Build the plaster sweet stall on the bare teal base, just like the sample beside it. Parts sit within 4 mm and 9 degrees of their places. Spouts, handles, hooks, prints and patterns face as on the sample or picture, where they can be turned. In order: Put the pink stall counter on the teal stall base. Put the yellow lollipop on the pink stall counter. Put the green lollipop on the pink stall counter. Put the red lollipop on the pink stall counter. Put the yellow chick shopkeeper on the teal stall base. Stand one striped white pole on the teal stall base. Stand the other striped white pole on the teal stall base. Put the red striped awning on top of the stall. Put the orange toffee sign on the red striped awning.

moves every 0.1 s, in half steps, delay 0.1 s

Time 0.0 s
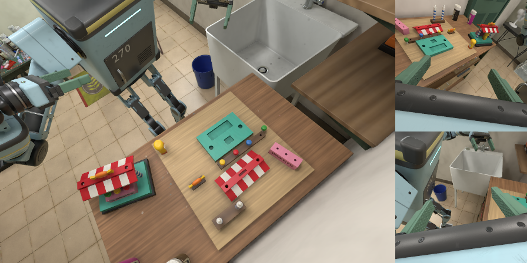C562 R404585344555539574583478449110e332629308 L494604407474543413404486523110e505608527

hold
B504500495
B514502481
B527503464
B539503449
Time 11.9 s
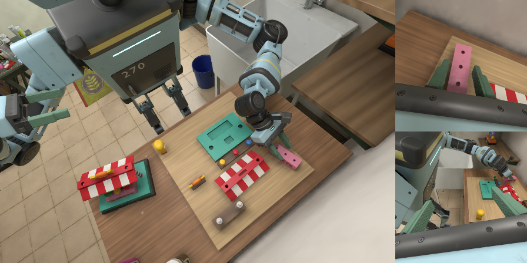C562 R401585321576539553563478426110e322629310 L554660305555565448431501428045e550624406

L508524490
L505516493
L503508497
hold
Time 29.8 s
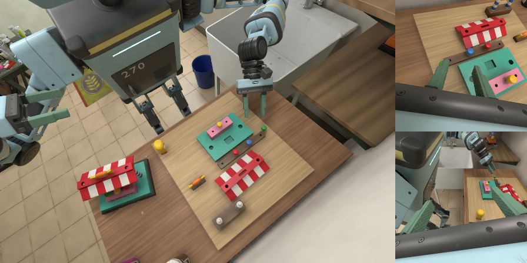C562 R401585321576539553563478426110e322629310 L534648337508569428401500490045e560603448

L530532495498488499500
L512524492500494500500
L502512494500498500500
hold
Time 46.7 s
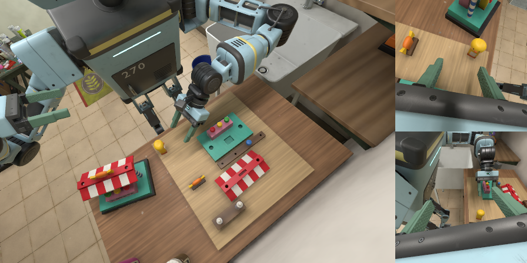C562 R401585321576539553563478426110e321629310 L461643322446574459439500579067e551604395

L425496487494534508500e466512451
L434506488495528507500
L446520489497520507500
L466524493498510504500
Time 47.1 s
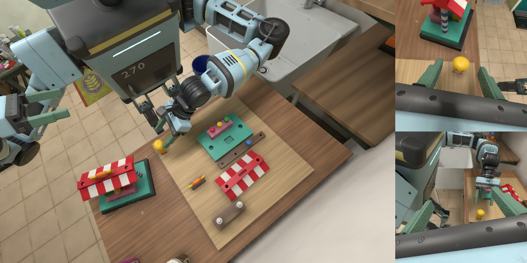C562 R401585321576539553563478426110e322629310 L444645318433568471460499592067e541609383

L484520496499504502500
hold
L500504500
hold
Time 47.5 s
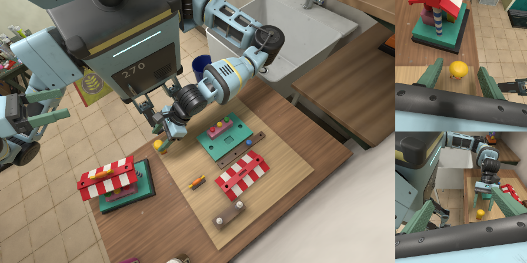C562 R401585321576539553563478426110e322629310 L442648318432568472462499592067e540611382

L500500500
L500500500500500500495
L498506499
L494516498
L489528495500500500495
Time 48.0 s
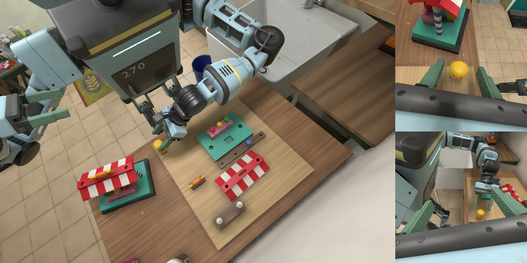C562 R401585321576539553563478426110e322629310 L442649318432567472462499592062e539612381

L483536493498502499500
L483538493498502499495
L486536492
L489528495500500500495
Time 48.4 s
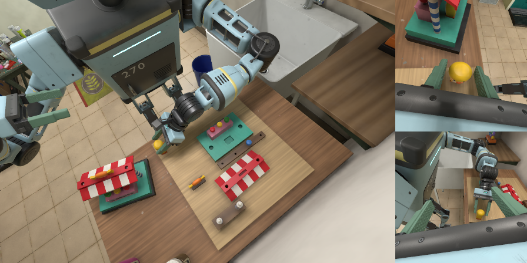C562 R401585321576539553563478426110e322629310 L438657316431567473463500593052e536617380

L493520497
hold
hold
L500500500500500500495
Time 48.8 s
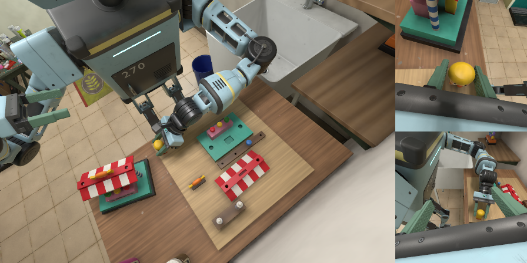C562 R401585321576539553563478426110e322629310 L437659316432568473463500593047e535618379

hold
L500500500500500500495
hold
L500500500500500500495
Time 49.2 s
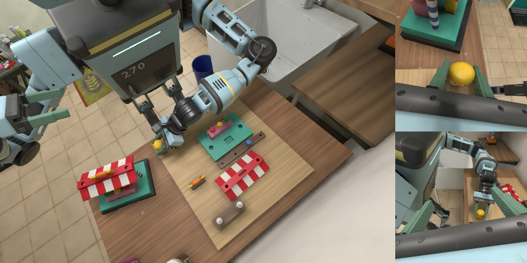C562 R401585321576539553563478426110e322629310 L437659316432568473463500593042e535618379

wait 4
L500492500
L500478500500498500500
L504458500500496500500
L512446496500492500500e513460499
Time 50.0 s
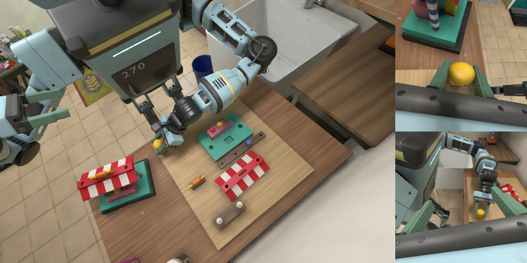C562 R401585321576539553563478426110e322629310 L437656316432567472462500592042e536616379

L526446494500482500500e520458508
L539458490500472500500
L546474489500466500500
L550488488500464500500
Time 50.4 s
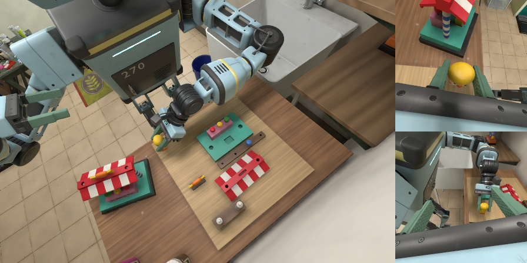C562 R401585321576539553563478426110e322629310 L444646314437568461448500585042e541609382

L551492486500464500500
L550496488500462500500
L551496491500462500500
L551496491500464500500
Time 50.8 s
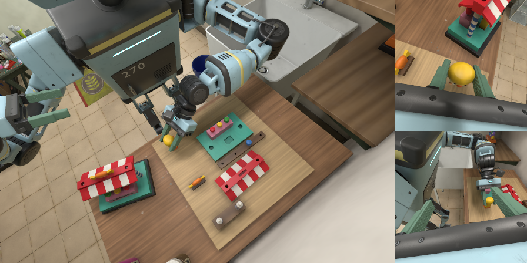C562 R401585321576539553563478426110e322629310 L455645311451568445426500567042e545610388

L551496493500464500500
L552496493500462500500e510504517
L552496495500464500500
L552496495500464500500
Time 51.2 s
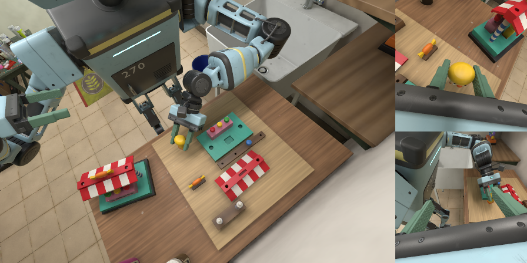C562 R401585321576539553563478426110e322629310 L466643310467567434410500544042e547611392

L550498499500464500500
L550496499500464500500
L551496502500464500500
L553496502500464500500e503498503
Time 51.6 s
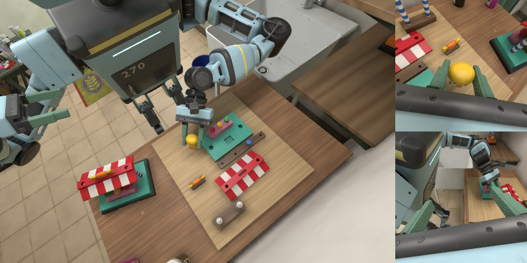C562 R401585321576539553563478426110e322629310 L477643309486567427402500519042e548614394

L552496504500464500500e501498503
L551494508501464498500
L550494510501464498500
L549498512500464500500
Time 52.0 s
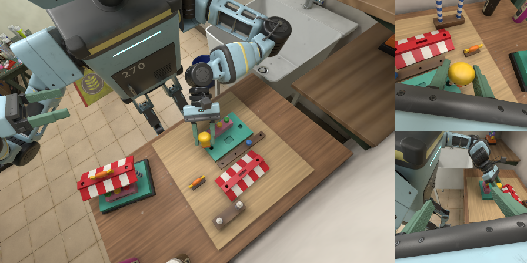C562 R401585321576539553563478426110e322629310 L489642311507567426400501492042e548613395

L550496514500462500500
L549496518500464500500
L550496520500464500500e502494501
L549498522500464500500
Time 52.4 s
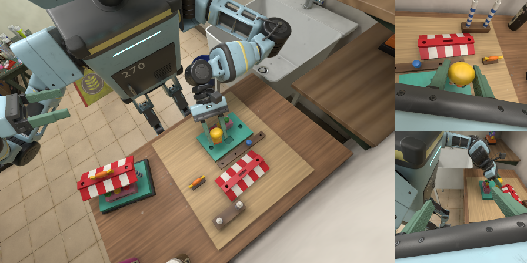C562 R401585321576539553563478426110e322629310 L500641314526567431406500465042e549614395

L543508522500468500500
L535522521503474499500
L524542514503482499500
L514552508500490500500
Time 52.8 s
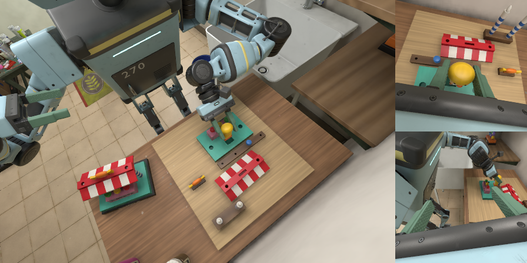C562 R401585321576539553563478426110e322629310 L508644319541567439417501445042e548617397

L505544504500496500500
L502528501
L498514499500500500500
hold
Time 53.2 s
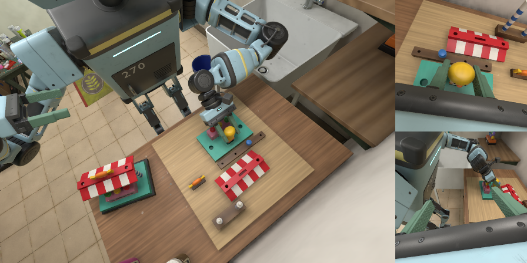C562 R401585321576539553563478426110e322629310 L510652319543567440418501442042e548620398

hold
hold
L500504500
L500508500497500501500
L500510500
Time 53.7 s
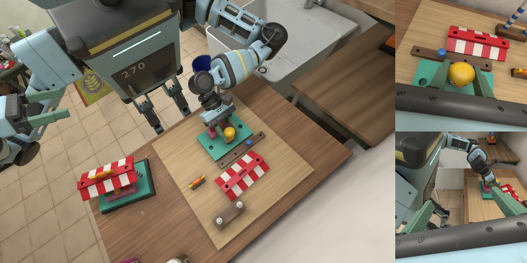C562 R401585321576539553563478426110e322629310 L509653319543567440418501442042e548621398

L500508500
L498508499
L498508499
L498508499
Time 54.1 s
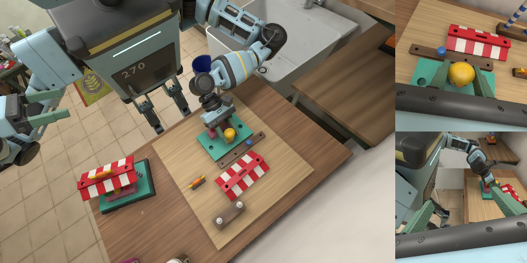C562 R401585321576539553563478426110e322629310 L509655319543567439418500442042e548622399

L500508500
hold
hold
L500500500500500500519
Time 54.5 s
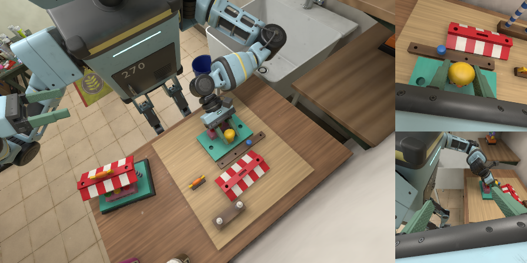C562 R401585321576539553563478426110e322629310 L509656319543567439418500442042e548622399

hold
hold
hold
hold
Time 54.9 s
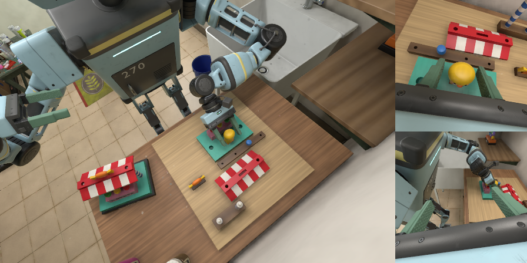C562 R401585321576539553563478426110e322629310 L509656319543567439418500442061e548622399

hold
L500492500
L500482500e502484494
L498464499
L499452497
L500454485500506500500
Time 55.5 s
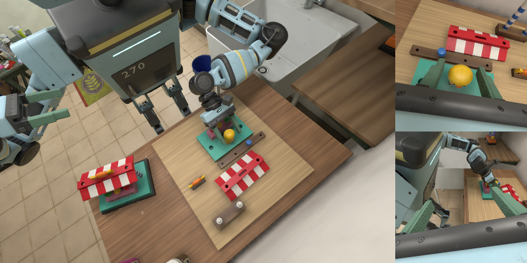C562 R401585321576539553563478426110e322629310 L509650319543567439418500442061e548618397

L500466468498512499500
L502476442496520498500
L501488423499526497500
L501490408497532497500
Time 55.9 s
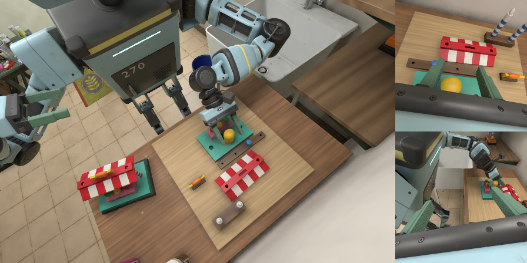C562 R401585321576539553563478426110e322629310 L510644310536566434412500452061e548615395

L499492402496536498480e493482480
L500492400496536498500e492480477
L499492402496536500500e487484473
L498492404496536500500e482488469
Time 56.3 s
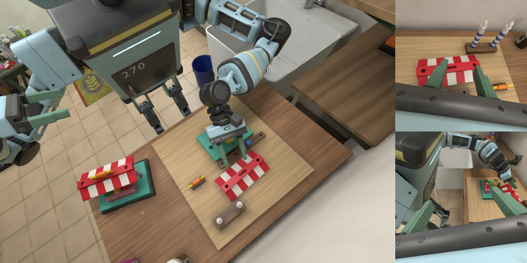C562 R401585321576539553563478426110e322629310 L510642292522564427404501472042e547612391

L499494409494532500500e479488466
L500508426496524498500e478496469
L500522448498516499500e479506476
L500524470498508499500
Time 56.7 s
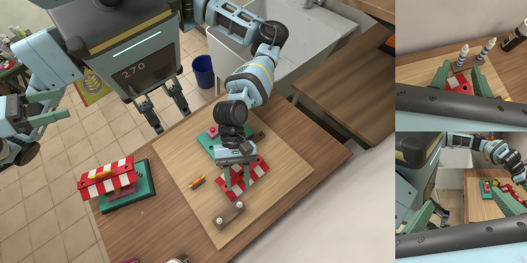C562 R401585321576539553563478426110e322629310 L509643271504563422400501496041e541610383

L500522485
L500510494
hold
hold
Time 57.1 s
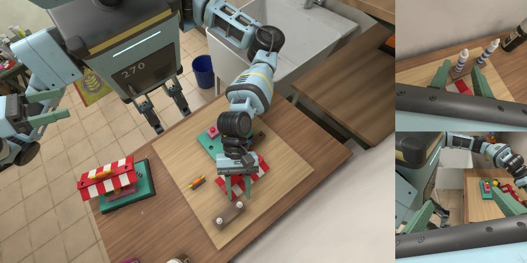C562 R401585321576539553563478426110e322629310 L510646268502562422400501498041e540611382

hold
L500504496499502502495
L499508487
L498514478500500500495
L500516470500500500500
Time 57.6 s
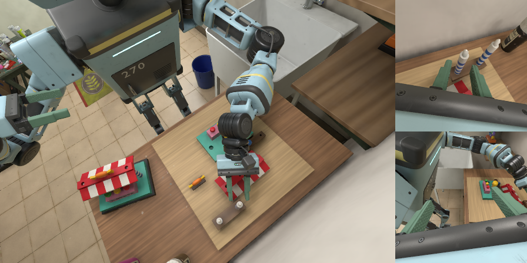C562 R401585321576539553563478426110e322629310 L509647266501562421400500499031e538612380

L500518468500500500495
L501516470
L500512478500500500495
L502508486
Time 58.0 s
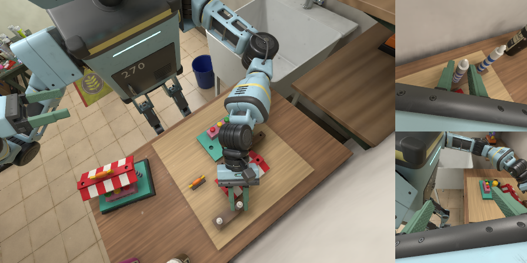C562 R401585321576539553563478426110e322629310 L510651260501562421400501499022e533613376

L500504494
L501502498
hold
L500500500500500500495
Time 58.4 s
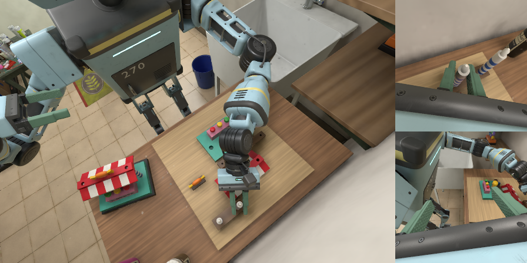C562 R401585321576539553563478426110e322629310 L509652258501562421400501499022e533613375

hold
L500500500500500500495
hold
hold
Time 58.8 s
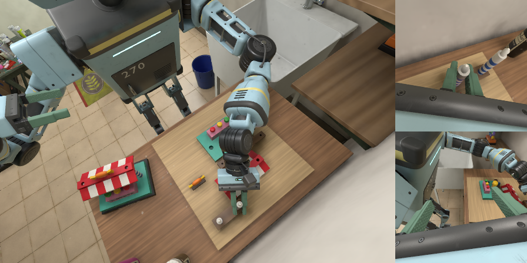C562 R401585321576539553563478426110e322629310 L509652258501562421400501499015e533613375

hold
L500500500500500500495
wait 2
L500490500
L500480500
L500468500
L499460502
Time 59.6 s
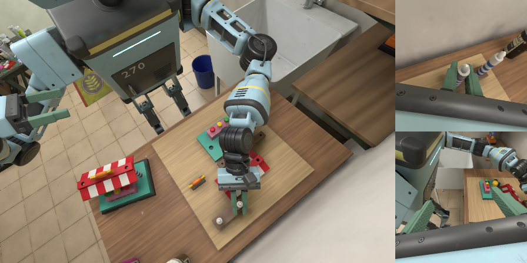C562 R401585321576539553563478426110e322629310 L509648258501562421400501499015e533612375

L497448507
L492442519500502500500e518466509
L483456541
L477472562500504500500
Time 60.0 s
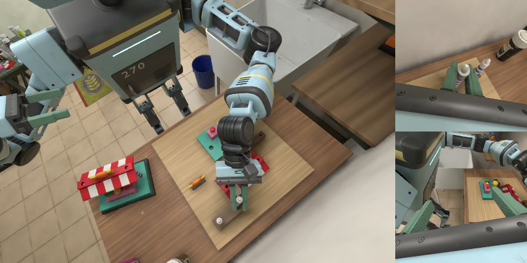C562 R401585321576539553563478426110e322629310 L508637263501562421400501500015e537606377

L470492578502506501500
L467504590
L463512595500504500500e539510553
L463510595500506500500
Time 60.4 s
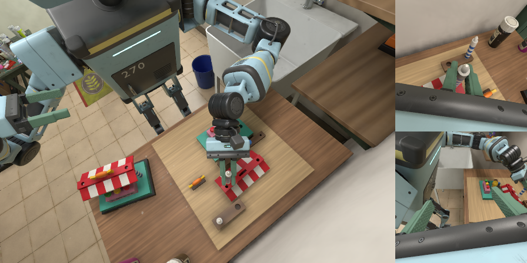C562 R401585321576539553563478426110e322629310 L502636279498562422400500502015e544607385

L462510597502506501500
L463510595502506501500
L465512590e519510543
L468514578500504500500e515508537
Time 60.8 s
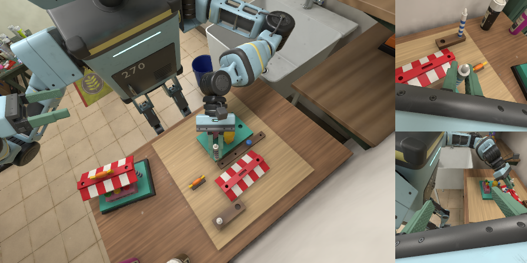C562 R401585321576539553563478426110e322629310 L493638302495562422400500507015e551610398

L476524557
L486534535502502501500
L493532517
L498524506
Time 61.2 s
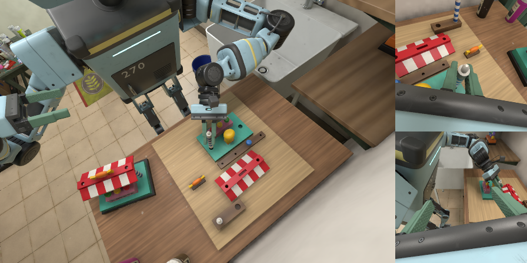C562 R401585321576539553563478426110e322629310 L489644311493562422400500508015e552614403

L499514502
hold
hold
L502504496
L502508494
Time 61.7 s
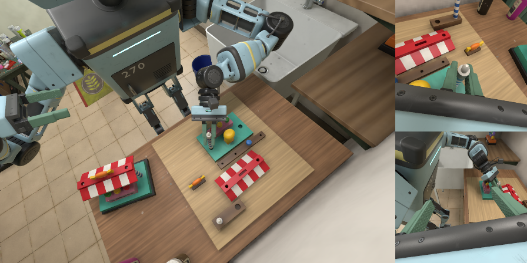C562 R401585321576539553563478426110e322629310 L489646311493562422400500509015e552615403

L502508496
L500508500
L499510502
L500514500
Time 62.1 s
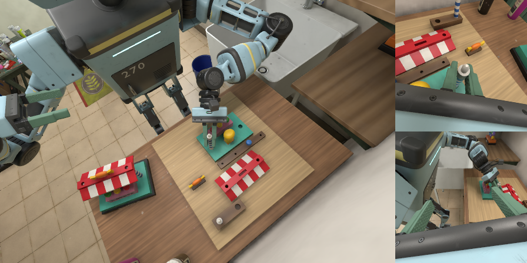C562 R401585321576539553563478426110e322629310 L489648311493562422400500509015e552616404

L501512498
L500512500
L500510500498500499500
L500508500
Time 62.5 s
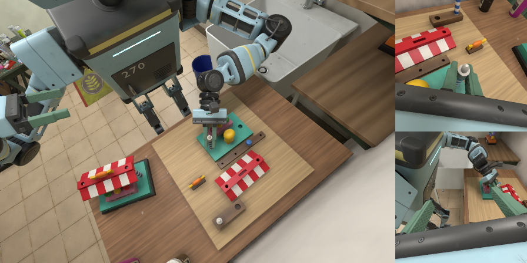C562 R401585321576539553563478426110e322629310 L489650311493562422400500509015e551618404

hold
hold
L501502498500500500519
hold
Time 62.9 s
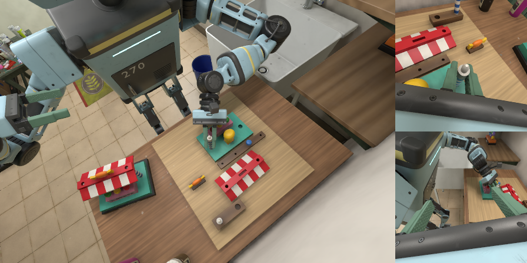C562 R401585321576539553563478426110e322629310 L489651311493562422400500509016e551619404

L500502500
hold
hold
hold
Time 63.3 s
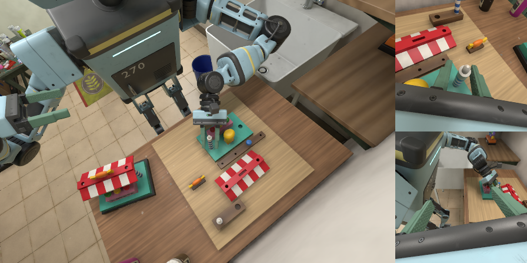C562 R401585321576539553563478426110e322629310 L489651311493562422400500509034e551619404

hold
L501494507
L502488516
L502480527e511482515
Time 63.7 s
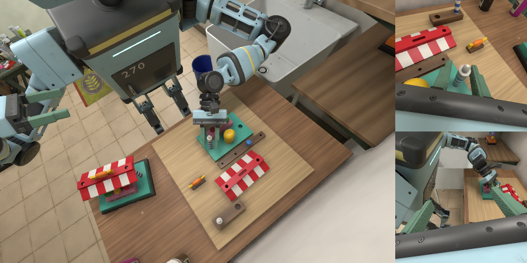C562 R401585321576539553563478426110e322629310 L490651312493562422400500509034e552618406

L502474533
L503464525
L503458510
L501446492
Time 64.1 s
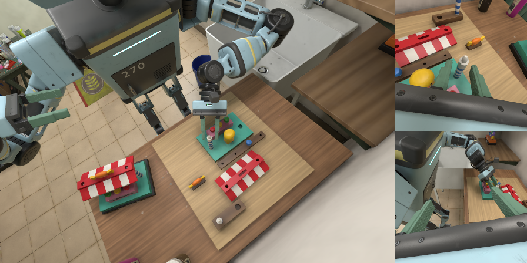C562 R401585321576539553563478426110e322629310 L490644317493562422400500509034e554613408

L502440475500502500500e501460477
L503448451e495462465
L506468433500502500500e487476458
L509490415498504499500e480492453
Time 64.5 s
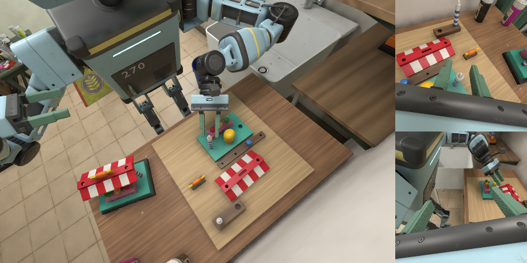C562 R401585321576539553563478426110e322629310 L491634312493562422400500509034e554607404

L509508404497504501506e475502451
L511516401497504501500
L511518401498504499500
L511522401498504499500
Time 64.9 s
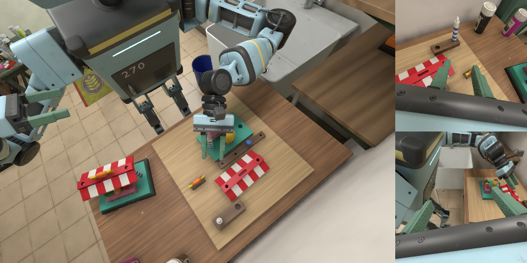C562 R401585321576539553563478426110e322629310 L493634289490561421401500513040e547607390

L510522402498504499500
L509522404498504499500e457500446
L509522411e455498447
L505528429497502501500e457506457
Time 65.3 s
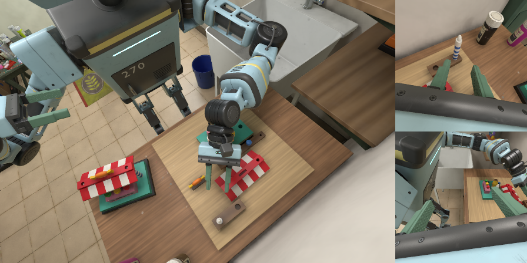C562 R401585321576539553563478426110e322629310 L495639268488560421401501516040e537608378

L502534449
L501532470498500499500
L502522486
L500512494
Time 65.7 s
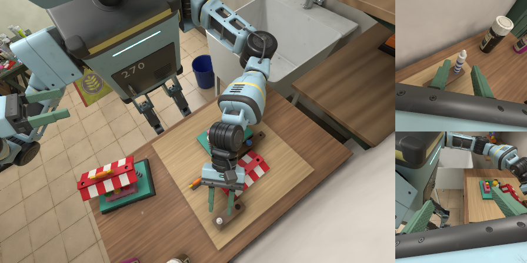C562 R401585321576539553563478426110e322629310 L495645258487560421401500516040e532609373

hold
hold
hold
L500504496500500500495
L498508488
